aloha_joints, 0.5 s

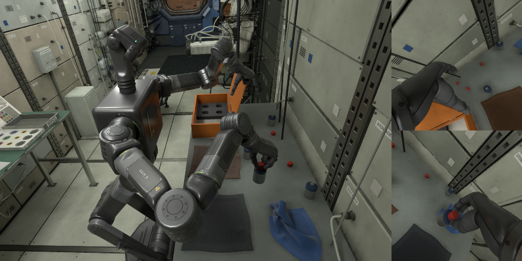R joints 81 49 -69 115 -118 81 -130, 486 -163 234, 0 0 -100, 97 24 0, 14, tips 15 32 124, 24 64 126, 6 58 125, -10 43 56, -22 42 51. L joints 79 38 -40 114 60 -115 52, 462 191 353, 0 0 -100, -100 0 0, 96, tips 15 12 123, 23 -106 124, 6 -106 125, -10 -40 66, -21 -39 60. Torso joints 319. Base. Camera 341 -786 797, -10 83 -55, 99 7 -7
[1.382, 0.669, -0.699, 1.994, 1.040, -2.009, 0.911, 1.00, 0.015, 0.012, 0.123, 0.023, -0.106, 0.124, 0.006, -0.106, 0.125, -0.010, -0.040, 0.066, -0.021, -0.039, 0.060, 1.422, 0.854, -1.201, 2.010, -2.066, 1.414, -2.275, 0.14, 0.015, 0.032, 0.124, 0.024, 0.064, 0.126, 0.006, 0.058, 0.125, -0.010, 0.043, 0.056, -0.022, 0.042, 0.051, 0.319, 0.000, 0.000, 0.000]

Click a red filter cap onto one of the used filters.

[1.376, 0.672, -0.699, 2.001, 1.038, -2.006, 0.914, 1.00, 0.015, 0.012, 0.123, 0.023, -0.106, 0.124, 0.006, -0.106, 0.125, -0.010, -0.040, 0.066, -0.021, -0.038, 0.060, 1.418, 0.856, -1.203, 2.013, -2.071, 1.410, -2.272, 0.00, 0.018, 0.052, 0.117, 0.021, 0.046, 0.119, 0.006, 0.056, 0.124, -0.010, 0.042, 0.056, -0.021, 0.041, 0.052, 0.319, 0.000, 0.000, 0.000]
